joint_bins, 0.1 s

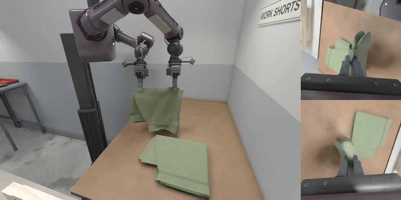R joints 112 41 -129 101 -78 5 -26, 469 -306 281, -5 -27 -96, -17 -95 27, 12. L joints 64 -14 -80 84 -75 -24 166, 287 -273 281, -8 -43 -90, 16 89 -44, 8. Torso joints 928. Base. Camera 291 -993 538, 6 91 -40, 100 -9 -4

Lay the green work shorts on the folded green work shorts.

128 128 128 128 128 128 128 19 128 128 128 128 128 128 128 14 128 128 128 128
